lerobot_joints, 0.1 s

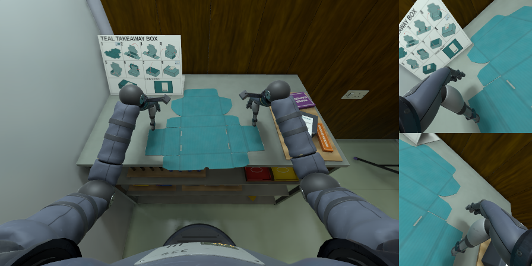R joints 33 20 -18 88 19 -83 16, 625 -237 889, -9 0 -100, 100 0 -9, 96, tips 15 -12 123, 21 106 124, 4 106 125, -13 107 122, -28 104 102. L joints 29 12 -15 93 11 -87 15, 604 196 889, -9 0 -100, -100 0 9, 96, tips 15 12 123, 21 -106 124, 4 -106 125, -13 -107 122, -28 -104 102. Torso joints 736. Base. Head 0 54. Camera 123 0 1438, 59 0 -81, 0 -100 0
{"right_j1.pos": 33.2, "right_j2.pos": 19.8, "right_j3.pos": -18.1, "right_j4.pos": 87.5, "right_j5.pos": 19.3, "right_j6.pos": -82.8, "right_j7.pos": 16.3, "right_grip.pos": 100, "right_thumb_x.pos": 15.0, "right_thumb_y.pos": -12.1, "right_thumb_z.pos": 123.1, "right_index_x.pos": 21.1, "right_index_y.pos": 105.7, "right_index_z.pos": 124.2, "right_middle_x.pos": 4.0, "right_middle_y.pos": 106.3, "right_middle_z.pos": 125.3, "right_ring_x.pos": -12.5, "right_ring_y.pos": 106.7, "right_ring_z.pos": 121.6, "right_little_x.pos": -28.2, "right_little_y.pos": 104.4, "right_little_z.pos": 102.2, "left_j1.pos": 29.3, "left_j2.pos": 12.4, "left_j3.pos": -15.1, "left_j4.pos": 93.1, "left_j5.pos": 11.4, "left_j6.pos": -87.3, "left_j7.pos": 15.4, "left_grip.pos": 100, "left_thumb_x.pos": 15.1, "left_thumb_y.pos": 12.0, "left_thumb_z.pos": 123.1, "left_index_x.pos": 21.1, "left_index_y.pos": -105.7, "left_index_z.pos": 124.2, "left_middle_x.pos": 4.0, "left_middle_y.pos": -106.2, "left_middle_z.pos": 125.3, "left_ring_x.pos": -12.5, "left_ring_y.pos": -106.9, "left_ring_z.pos": 121.5, "left_little_x.pos": -28.1, "left_little_y.pos": -104.4, "left_little_z.pos": 102.2, "t1.pos": 736.1, "forward.pos": 0.0, "left.pos": 0.0, "turn_left.pos": 0.0, "pan.pos": 0.0, "tilt.pos": 54.0}

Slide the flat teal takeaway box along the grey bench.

{"right_j1.pos": 32.8, "right_j2.pos": 19.5, "right_j3.pos": -18.4, "right_j4.pos": 86.2, "right_j5.pos": 18.9, "right_j6.pos": -81.2, "right_j7.pos": 16.2, "right_grip.pos": 100, "right_thumb_x.pos": 14.9, "right_thumb_y.pos": -10.0, "right_thumb_z.pos": 124.1, "right_index_x.pos": 21.1, "right_index_y.pos": 103.7, "right_index_z.pos": 125.2, "right_middle_x.pos": 3.9, "right_middle_y.pos": 104.3, "right_middle_z.pos": 125.3, "right_ring_x.pos": -12.5, "right_ring_y.pos": 104.7, "right_ring_z.pos": 121.6, "right_little_x.pos": -28.1, "right_little_y.pos": 102.4, "right_little_z.pos": 103.2, "left_j1.pos": 28.8, "left_j2.pos": 12.2, "left_j3.pos": -15.3, "left_j4.pos": 91.8, "left_j5.pos": 11.2, "left_j6.pos": -85.7, "left_j7.pos": 15.3, "left_grip.pos": 100, "left_thumb_x.pos": 15.1, "left_thumb_y.pos": 10.0, "left_thumb_z.pos": 124.1, "left_index_x.pos": 21.1, "left_index_y.pos": -103.7, "left_index_z.pos": 125.2, "left_middle_x.pos": 4.0, "left_middle_y.pos": -104.2, "left_middle_z.pos": 125.3, "left_ring_x.pos": -12.5, "left_ring_y.pos": -103.9, "left_ring_z.pos": 121.6, "left_little_x.pos": -28.1, "left_little_y.pos": -102.4, "left_little_z.pos": 103.2, "t1.pos": 736.0, "forward.pos": 0.0, "left.pos": 0.0, "turn_left.pos": 0.0, "pan.pos": 0.0, "tilt.pos": 54.0}
